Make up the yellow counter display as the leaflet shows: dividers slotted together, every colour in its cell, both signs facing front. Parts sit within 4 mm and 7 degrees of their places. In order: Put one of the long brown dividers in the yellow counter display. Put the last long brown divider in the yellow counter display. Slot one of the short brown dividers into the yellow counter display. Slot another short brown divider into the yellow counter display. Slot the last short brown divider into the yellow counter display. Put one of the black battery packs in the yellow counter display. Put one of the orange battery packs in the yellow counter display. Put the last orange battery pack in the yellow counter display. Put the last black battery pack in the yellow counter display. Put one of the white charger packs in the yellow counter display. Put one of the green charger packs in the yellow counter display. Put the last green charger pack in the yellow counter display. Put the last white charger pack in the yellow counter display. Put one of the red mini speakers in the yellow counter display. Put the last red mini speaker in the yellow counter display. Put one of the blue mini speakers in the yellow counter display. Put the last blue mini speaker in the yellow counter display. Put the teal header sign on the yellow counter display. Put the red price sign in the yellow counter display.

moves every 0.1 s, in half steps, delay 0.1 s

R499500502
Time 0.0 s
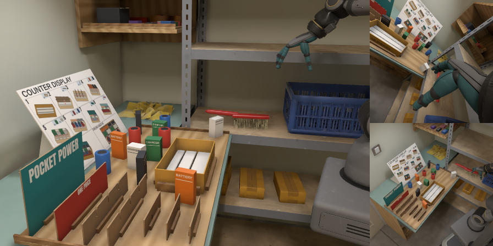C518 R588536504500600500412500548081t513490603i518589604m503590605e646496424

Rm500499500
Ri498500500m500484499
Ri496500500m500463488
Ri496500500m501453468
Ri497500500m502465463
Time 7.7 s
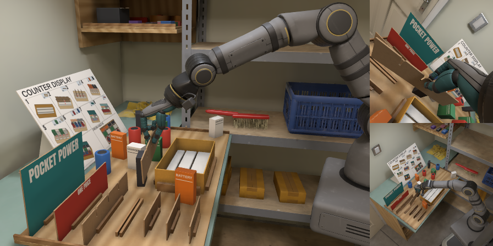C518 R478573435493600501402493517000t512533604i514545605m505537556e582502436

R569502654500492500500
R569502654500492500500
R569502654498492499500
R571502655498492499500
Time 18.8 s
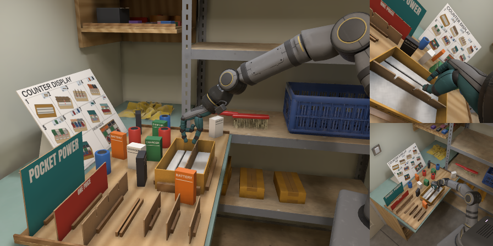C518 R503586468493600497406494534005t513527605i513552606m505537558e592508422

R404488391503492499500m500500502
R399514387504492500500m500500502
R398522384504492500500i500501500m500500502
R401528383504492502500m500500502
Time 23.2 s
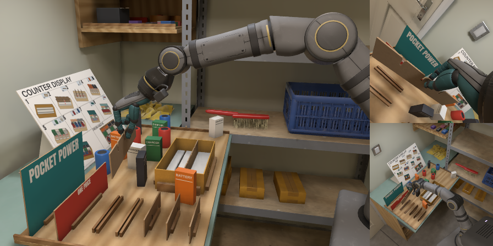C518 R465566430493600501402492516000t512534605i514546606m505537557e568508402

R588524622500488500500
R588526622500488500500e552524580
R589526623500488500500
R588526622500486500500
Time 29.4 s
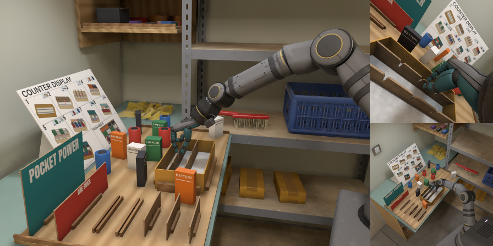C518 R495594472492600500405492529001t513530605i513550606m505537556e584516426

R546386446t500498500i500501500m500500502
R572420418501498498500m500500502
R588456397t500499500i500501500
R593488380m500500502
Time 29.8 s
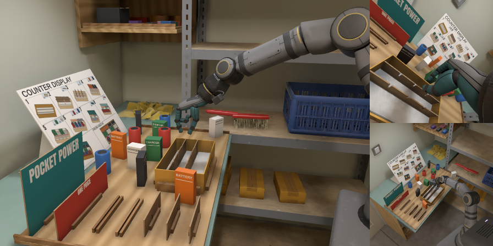C518 R501576466491600500405492529007t513525604i513553605m505537560e591504416

R587506368500498500500
R571516356
R550520349499496497500m500499501
R521524345
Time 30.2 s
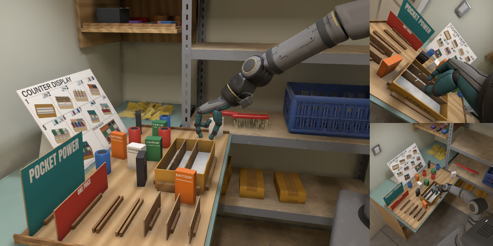C518 R515575446491600501404491528008t512525604i513554605m506537561e602493399

R495524344
R470522346e466504384
R452518352500498500500e476510417
R443514363e475512438
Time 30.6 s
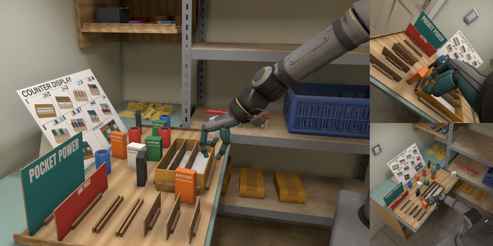C518 R515578421492600501404492527008t513525604i513554605m506536562e598491375

R441512377500498500500e472514446
R453514404500498500500
R468516433
R485512465
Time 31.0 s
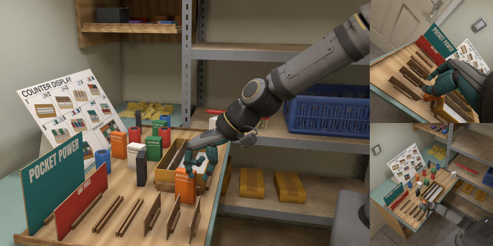C518 R506581400493600501404493526008t513525604i513554605m506536562e594493364

hold
R501500492
hold
hold
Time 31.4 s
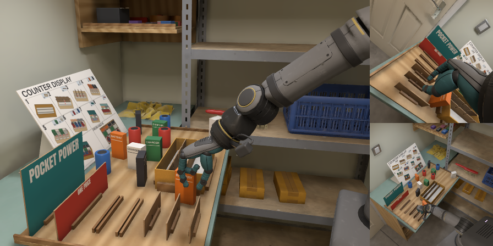C518 R503583396492600501404492526008t513525604i513554605m506536562e592494363

hold
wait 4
B502498500
B506492500
B512482500
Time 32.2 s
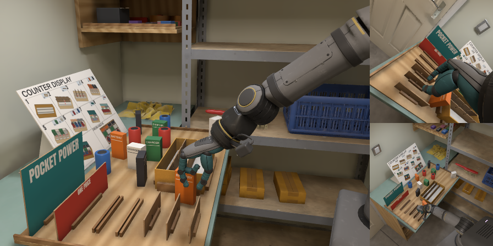C518 R503583397492600501404492526008t513525604i513554605m506536562e592494363

B519472500
B525463500
B530455500
B534449500
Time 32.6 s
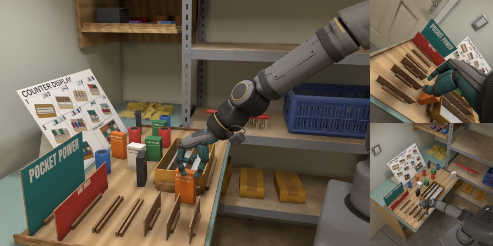C518 R502583409492600501404492526008t513525604i513554605m506536562e591494375

R503498497 B537445500
B539442500
B540441500
B540442500
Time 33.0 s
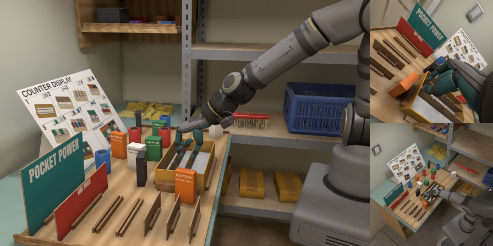C518 R500582437492600501404492525008t513525604i513554605m506536562e589494402

B538445500
B534449500
B530455499
B525463499
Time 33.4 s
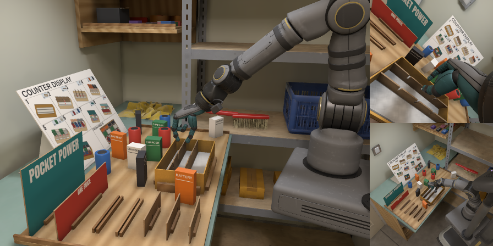C518 R498582464492600501404492526008t513525604i513554605m506536562e586494429

B519472500
B513481500
hold
hold
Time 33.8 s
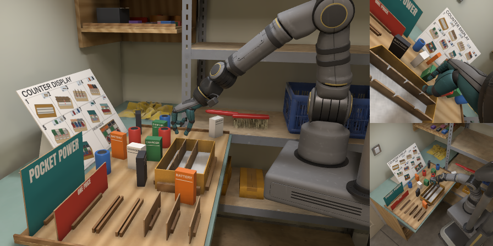C518 R497582477492600501404492526008t513525604i513554605m506536562e585494444

hold
hold
hold
hold
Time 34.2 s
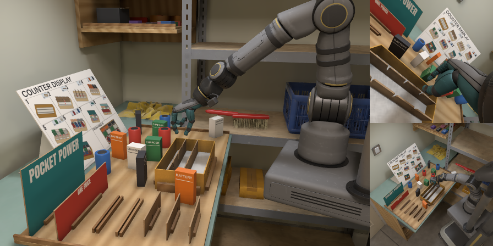C518 R497582477492600501404492526008t513525604i513554605m506536562e585494444

hold
Re502496510
Re508492530
Re510488546
Re511490549
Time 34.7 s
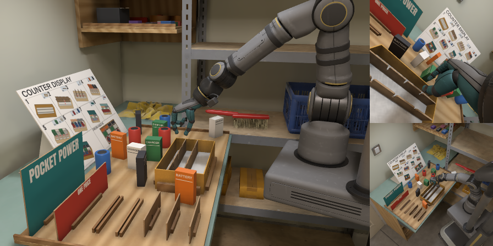C518 R497582477492600501404492526008t513525604i513554605m506536562e585493446

Re510492542
Re509494535
Re507496529
hold
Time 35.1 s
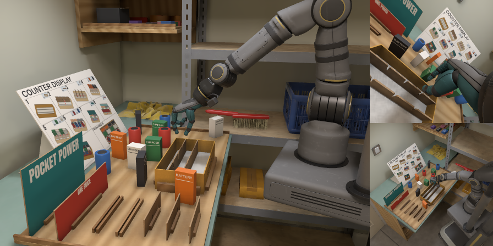C518 R497582477492600501404492526008t513525604i513554605m506536562e587492453

Re505498522
hold
R503488503e515496524
R508474506
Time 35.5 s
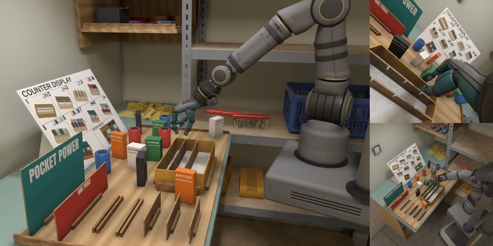C518 R497582477492600501404492526008t513525604i513554605m506536562e587492457

R513472486
R514480458
R511490431500500500500
R508498403
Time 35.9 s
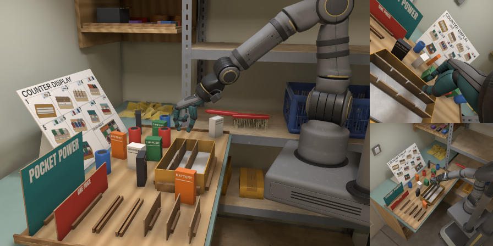C518 R498579475493600500404493525008t513525604i513554605m506536562e593491463

R512508376500498500500
R514516355
R516520343500498500500
R517522339500498500500
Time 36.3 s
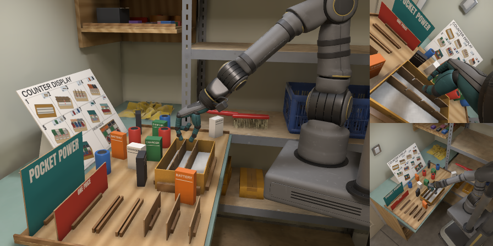C518 R500580453493600501403493525008t513525604i513554605m506536562e594491462

R517522339500496500500e482508418
R517522339e493516394
R516520341e506526374
R515528349500498500500e511536371
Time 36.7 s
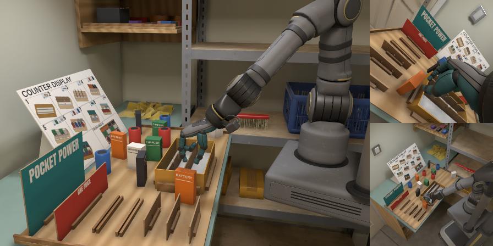C518 R503584426493600501403493523008t513525604i513554605m506536562e590492450

R515544364e505544382
R513558398e496544406
R506560442500498500500e490536434
R502546477e490524463
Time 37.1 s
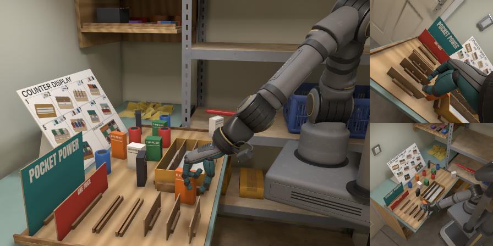C518 R506590406493600502403493523008t513525604i513554605m506536562e591498430

hold
hold
hold
hold
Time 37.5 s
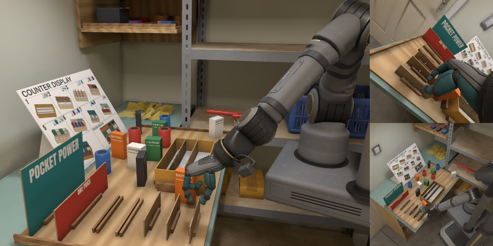C518 R506596403493600502403493522008t513525604i513554605m506536562e590501425

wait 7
R498500505
hold
hold
hold
hold
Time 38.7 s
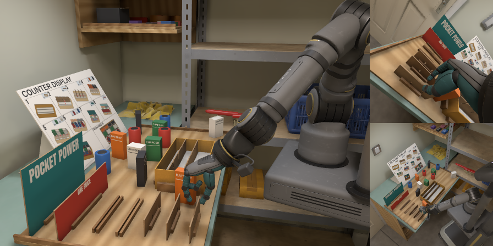C518 R506596403493600502403493522008t513525604i513554605m506536562e590501425

R500514504
R500530504t500502500i500497500e489510486
R500542504t500505500i500495500e482516481
R499542502i500494500e480516482
R499530502t500504500i500494500
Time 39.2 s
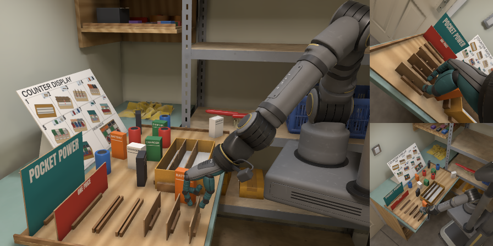C518 R506600403493600502403492522005t513527604i513552606m506536562e589503424

Rt500504500i501494500
Rt500504500i501494499
R501500503t500504500
Rt500501499
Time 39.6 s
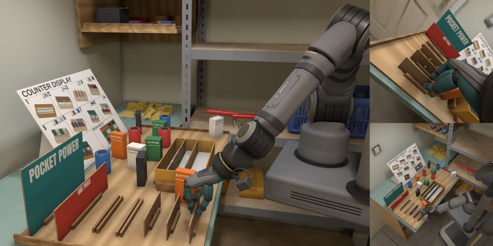C518 R506604403493600502403492522000t513531605i514545606m506536562e587504422

Rt501505498i501494498m500500499
R499492502m500500497
R499478502e506490511
R499448502m500500497e516478529
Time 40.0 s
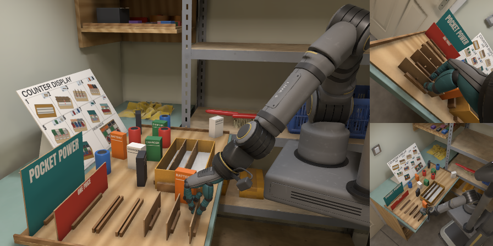C518 R506604403493600502403493522000t513532604i514544605m506536561e587504422

R499410502m500500497e527464547
R499380506500498500500e536456566
R500360511500494500500e532450589
R500364535501482498500m500501498
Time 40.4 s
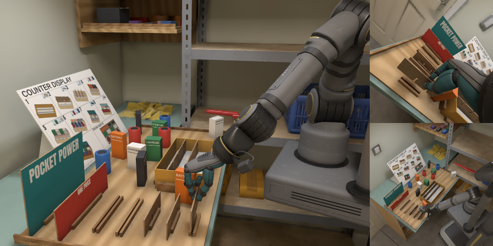C518 R505591403492600502403492522000t513532604i514543605m506537557e591499428

R498382569501462498500
R495420605501444498500
R493464628500432500500
R493498637500424500500e489520710
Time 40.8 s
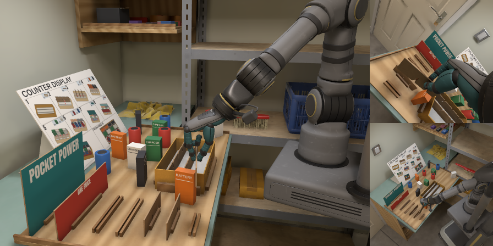C518 R505571412493600501400493505000t513532604i514543605m506537556e593491453

R494514642500422500500e489558721
R495522643500422500500e487600731
R495526643500422500500e487648731
R494528640501420498500e490684704
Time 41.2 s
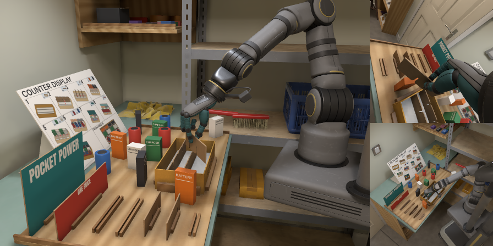C518 R504571432493600498406493468000t513532604i514543605m506538556e591498489

R495528638501420498500
R495528638501418498500
R494526640500418500500
R493528637498420499500
